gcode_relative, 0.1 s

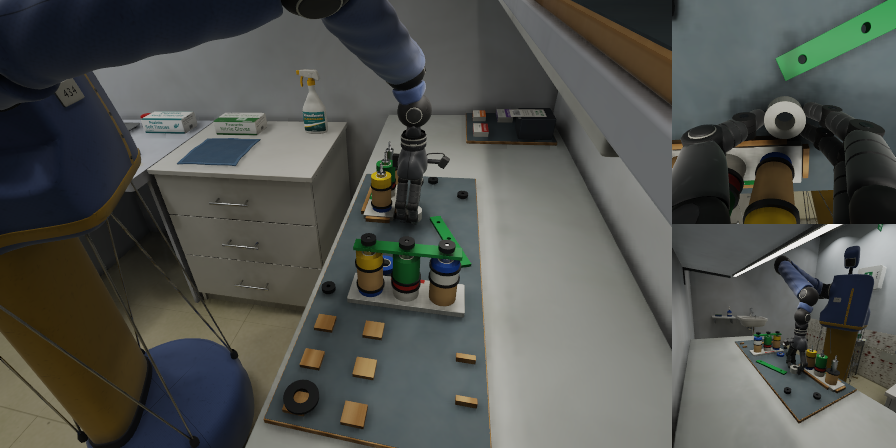R 852 -58 37, 0 -1 -100, -50 -86 1, 45, tips 0 -35 177, 15 34 178, -15 32 178. Camera 561 -896 600, 9 82 -56, 98 -16 -8

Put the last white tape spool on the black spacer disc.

G91 G1 X0.0 Y0.0 Z0.0 A0.0 B0.0 C0.0 S29.2
M100 (thumb) 0.0 4.7 -1.4
M100 (index) 0.0 -3.7 -0.9
M100 (middle) 0.0 -2.7 -1.2
